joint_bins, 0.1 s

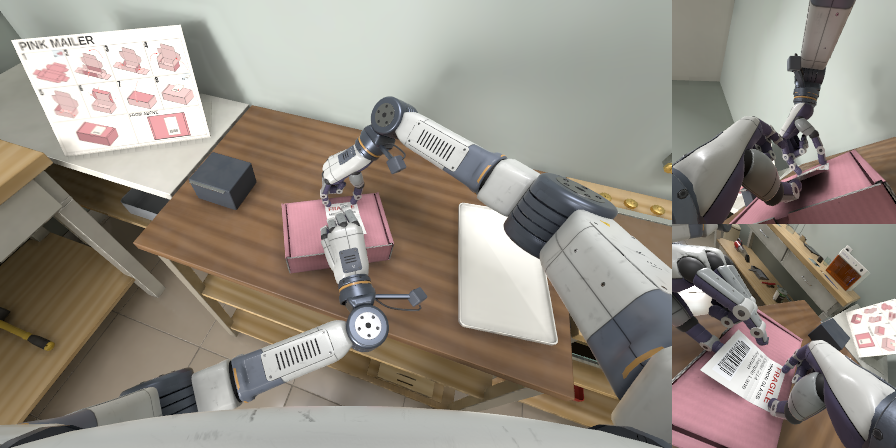R joints 64 15 -71 55 99 -71 -66, 594 -12 86, -7 0 -100, -13 99 1, 27, tips 15 18 124, 15 76 126, 6 43 75, -10 40 66, -22 39 59. L joints 16 7 -69 92 98 81 -84, 508 -21 120, 88 13 -47, -44 -18 -88, 35, tips 16 -11 123, 15 -78 126, 6 -43 74, -10 -40 66, -22 -39 60. Torso joints 775. Base. Head 0 55. Camera 122 0 656, 58 0 -81, 0 -100 0

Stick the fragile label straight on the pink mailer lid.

128 128 128 129 128 128 128 70 128 128 128 128 128 128 128 128 128 128 128 128 128 128 128 125 128 127 131 126 130 126 82 128 127 128 128 128 128 128 128 128 128 128 128 128 128 128 128 128 128 128 128 128
